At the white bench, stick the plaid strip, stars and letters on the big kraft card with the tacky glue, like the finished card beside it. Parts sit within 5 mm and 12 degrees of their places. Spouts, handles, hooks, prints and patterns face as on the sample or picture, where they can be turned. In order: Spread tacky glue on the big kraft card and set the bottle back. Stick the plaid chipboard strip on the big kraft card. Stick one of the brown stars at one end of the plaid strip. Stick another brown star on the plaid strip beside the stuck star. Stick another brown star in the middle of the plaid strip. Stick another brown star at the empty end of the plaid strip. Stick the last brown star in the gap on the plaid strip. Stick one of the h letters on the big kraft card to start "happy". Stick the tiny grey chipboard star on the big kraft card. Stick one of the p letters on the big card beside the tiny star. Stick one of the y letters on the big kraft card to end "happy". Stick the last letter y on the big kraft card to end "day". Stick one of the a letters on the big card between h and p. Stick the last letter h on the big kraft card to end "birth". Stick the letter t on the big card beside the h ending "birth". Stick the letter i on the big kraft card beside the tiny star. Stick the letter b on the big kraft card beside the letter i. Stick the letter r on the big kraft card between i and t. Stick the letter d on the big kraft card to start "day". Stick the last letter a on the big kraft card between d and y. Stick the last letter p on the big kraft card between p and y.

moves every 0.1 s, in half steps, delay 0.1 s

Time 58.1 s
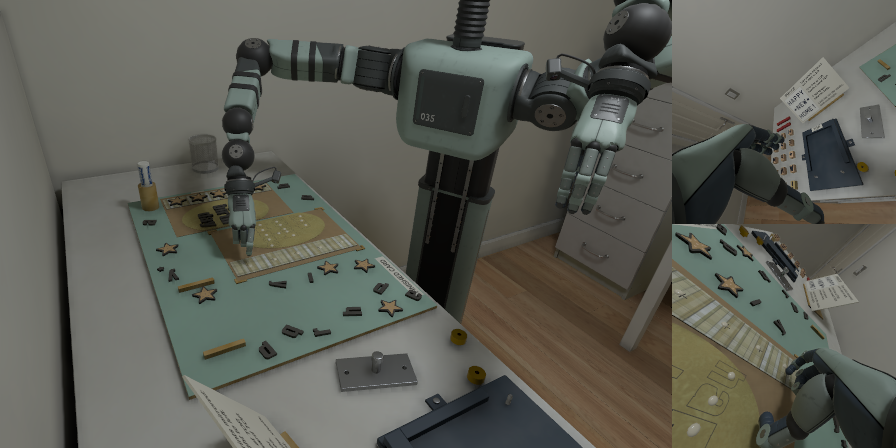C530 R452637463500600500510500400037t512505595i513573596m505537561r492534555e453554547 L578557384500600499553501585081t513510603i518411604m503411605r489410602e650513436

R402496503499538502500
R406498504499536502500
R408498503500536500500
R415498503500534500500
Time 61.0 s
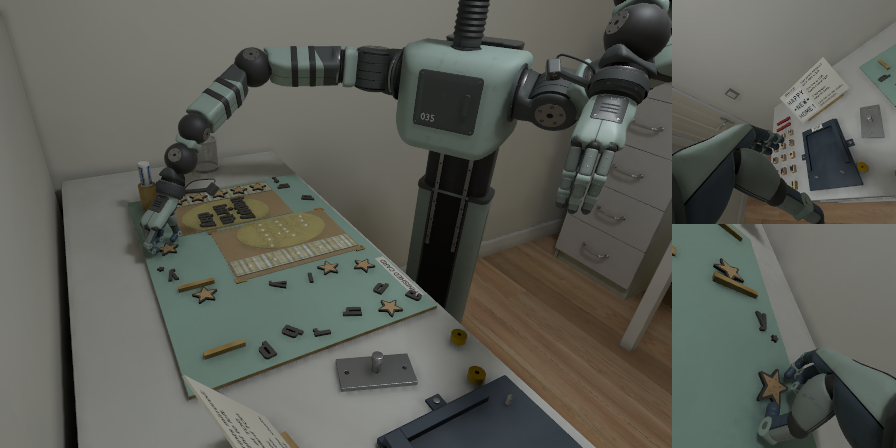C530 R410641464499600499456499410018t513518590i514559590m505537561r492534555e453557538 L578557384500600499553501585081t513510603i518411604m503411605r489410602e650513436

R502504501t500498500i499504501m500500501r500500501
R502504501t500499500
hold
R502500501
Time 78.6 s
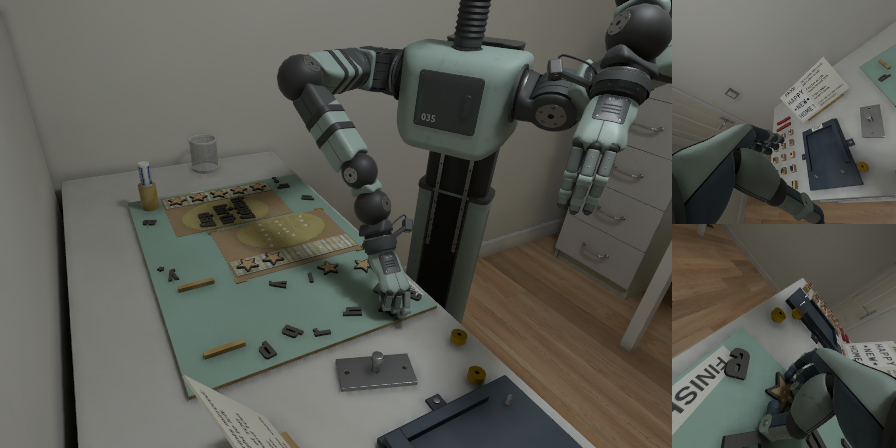C530 R533642420500600499536499407020t514516591i514562591m505537562r492534556e485550482 L578557384500600499553501585081t513510603i518411604m503411605r489410602e650513436

hold
R499502504
Rt500501500
Rt500504500i500496501
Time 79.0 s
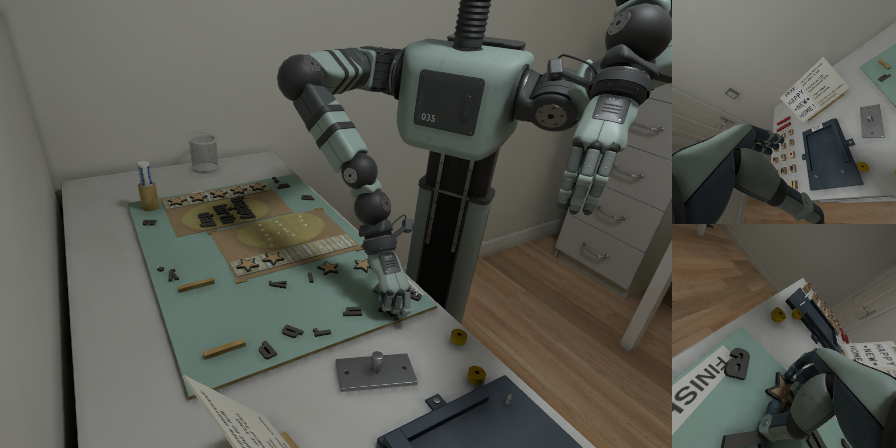C530 R533642420500600499536499407020t513516591i514562591m505537562r492534556e485550482 L578557384500600499553501585081t513510603i518411604m503411605r489410602e650513436

Rt501505500
Ri501495500
Rt501503500i501495500
Rt500502500i500495500
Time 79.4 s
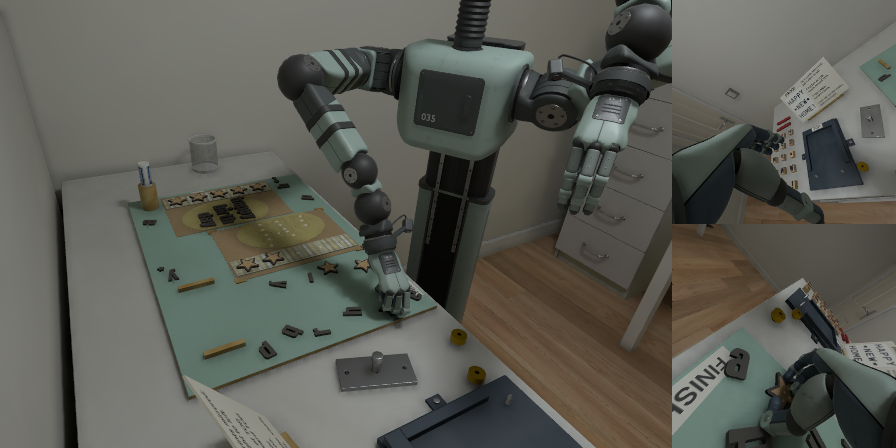C530 R533642420500600499536499407014t514520591i514558591m505537562r492534556e485550482 L578557384500600499553501585081t513510603i518411604m503411605r489410602e650513436

Rt500502500i500495501
Rt499500499i500499499
Rt500502498i501497498m500500498r500500498
Rt500505497i501495497m500500497
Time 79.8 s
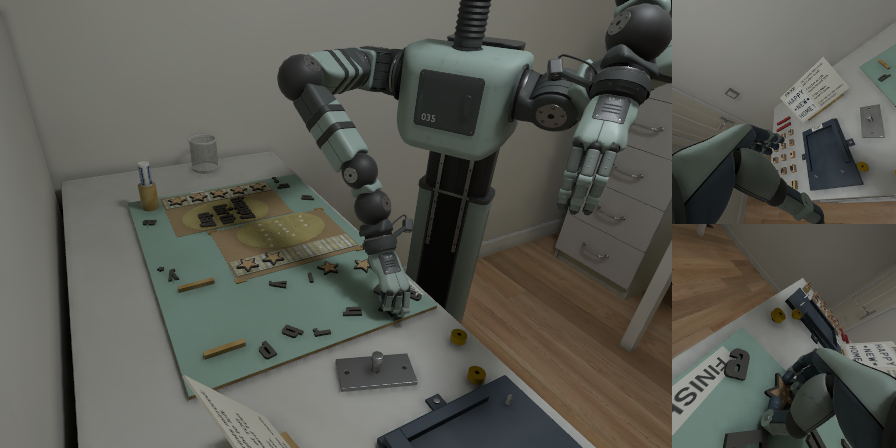C530 R533642420500600499536499407013t514521590i515555591m505537562r492534555e485550482 L578557384500600499553501585081t513510603i518411604m503411605r489410602e650513436

Rt501505498r500500497
R500496503t501506499i501494499m500500497
R499490502t500505499r500500498e494502505
R499480502i501493498m500500497r500500498e494494505
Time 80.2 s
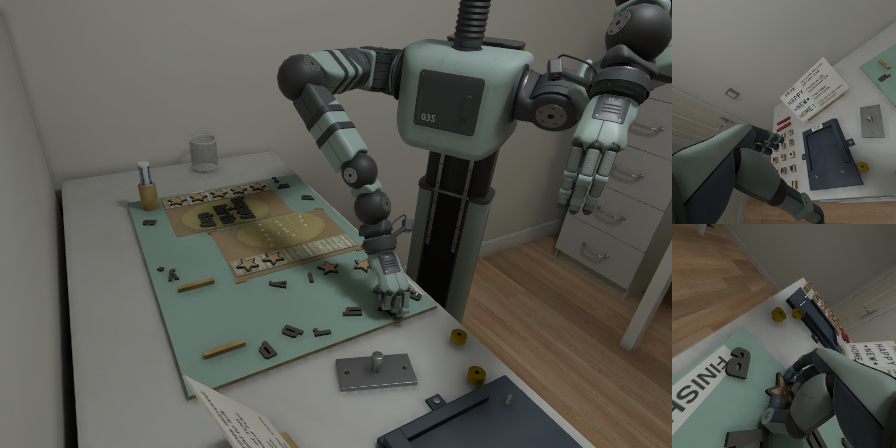C530 R533642420500600499536499407011t515522591i515555591m505537558r492534552e484550482 L578557384500600499553501585081t513510603i518411604m503411605r489410602e650513436

R498474503
R500474503m500500497r500500498
R500482503
R500488503m500500498r500500498
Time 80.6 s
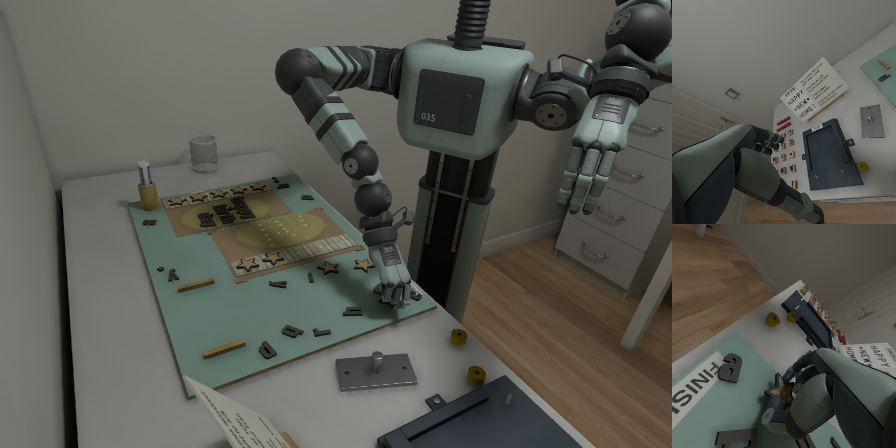C530 R533637420500600499536499407011t514522591i515555592m505537555r492534550e484546483 L578557384500600499553501585081t513510603i518411604m503411605r489410602e650513436

hold
Rm500501498r500501498
hold
hold
R489500512
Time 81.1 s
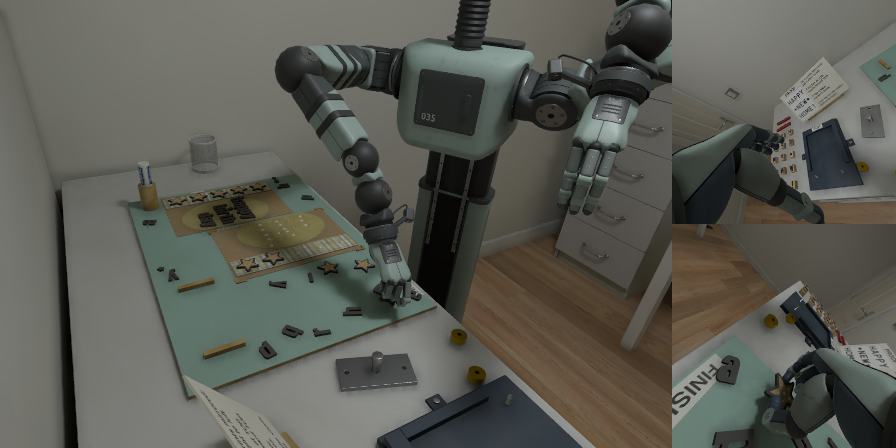C530 R533637420500600499536499407012t514522591i515555592m505538553r492535548e484546483 L578557384500600499553501585081t513510603i518411604m503411605r489410602e650513436

R477498523500498500500r500501499
R459498537500496500500
R446498552500494500500
R433498565500492500500
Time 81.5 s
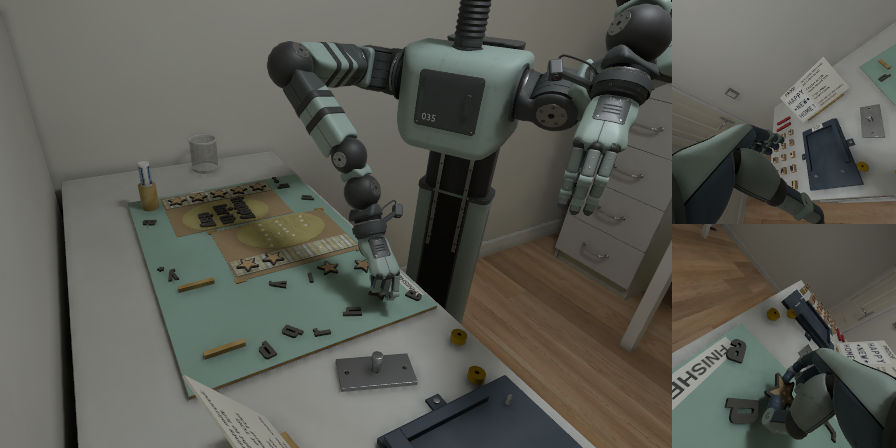C530 R525637427500600499538500408012t514522591i515555592m505538553r492535547e477544490 L578557384500600499553501585081t513510603i518411604m503411605r489410602e650513436

R424498570498490499500e436496574
R420498575500490500500e436500584
R419498577500492500500
R420498575500492500500
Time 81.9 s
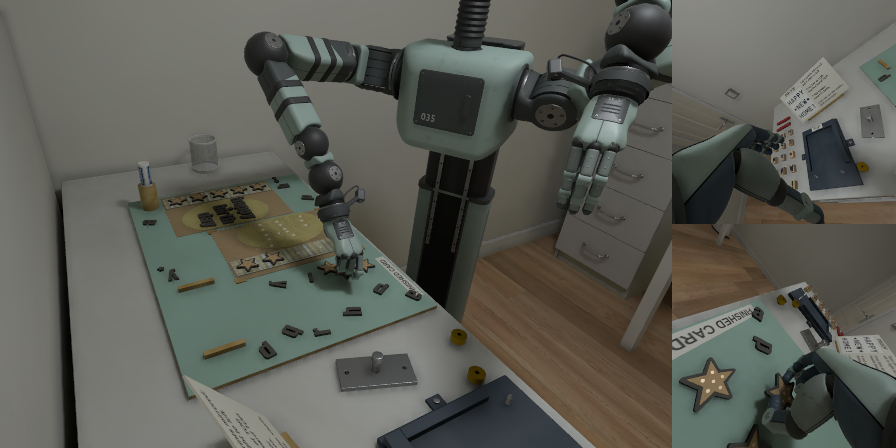C530 R508636443500600499545499410012t514522591i515555592m505538553r492536547e463543508 L578557384500600499553501585081t513510603i518411604m503411605r489410602e650513436

R417500575501492498500
R424498570501492498500
R433498565500492500500
R447502550500494500500
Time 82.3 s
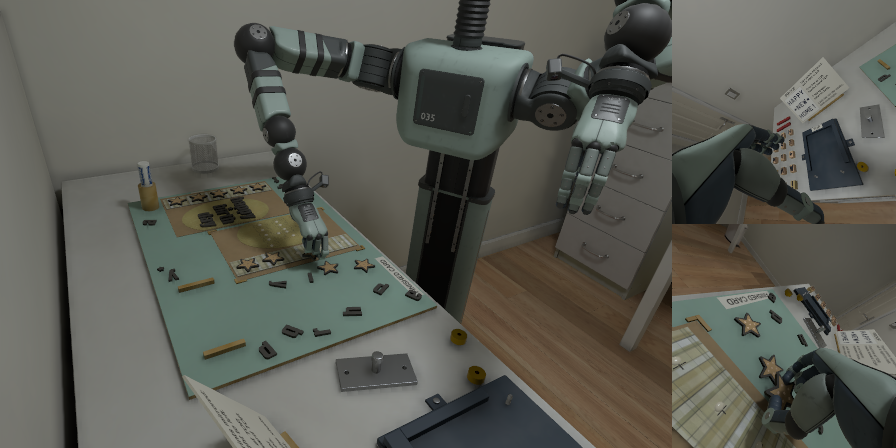C530 R492636457500600499549499413012t514522591i515555592m505538553r492536547e457542523 L578557384500600499553501585081t513510603i518411604m503411605r489410602e650513436

R465508533502496501500
R478514519
R491520508
R500518503e498518496
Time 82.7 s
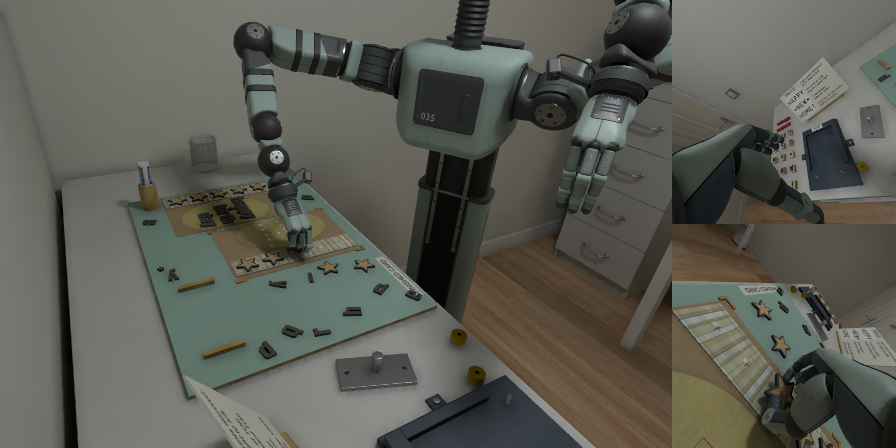C530 R485639463500600499552499414012t514522591i515555592m505538553r492536547e455543532 L578557384500600499553501585081t513510603i518411604m503411605r489410602e650513436

R502514501
R500508503
hold
hold
